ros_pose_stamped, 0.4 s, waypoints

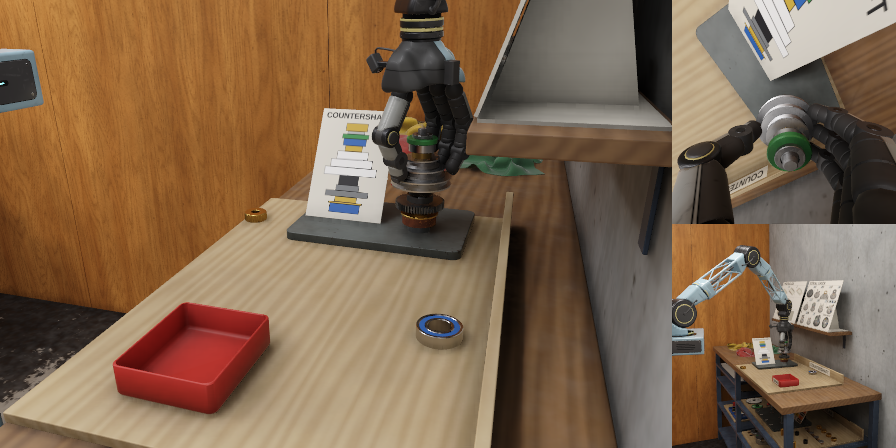R 689 452 136, 1 3 -100, 42 91 3, 66, tips 0 -42 175, 30 39 177, 0 48 178, -30 39 177. Camera 960 -362 373, -42 83 -37, 90 45 -2
pose: {position: {x: 0.6889, y: 0.4520, z: 0.1364}, orientation: {x: 0.217, y: 0.976, z: 0.017, w: 0.001}}
gripper: {position: 0.0664}
thumb: {thumb_x: 0.0000, thumb_y: -0.0416, thumb_z: 0.1752}
index: {index_x: 0.0303, index_y: 0.0391, index_z: 0.1771}
middle: {middle_x: 0.0000, middle_y: 0.0481, middle_z: 0.1782}
ring: {ring_x: -0.0303, ring_y: 0.0392, ring_z: 0.1770}

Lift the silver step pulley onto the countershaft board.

pose: {position: {x: 0.6889, y: 0.4534, z: 0.1385}, orientation: {x: 0.222, y: 0.975, z: 0.018, w: 0.001}}
gripper: {position: 0.0514}
thumb: {thumb_x: 0.0000, thumb_y: -0.0259, thumb_z: 0.1725}
index: {index_x: 0.0303, index_y: 0.0330, index_z: 0.1774}
middle: {middle_x: 0.0000, middle_y: 0.0292, middle_z: 0.1763}
ring: {ring_x: -0.0303, ring_y: 0.0322, ring_z: 0.1764}
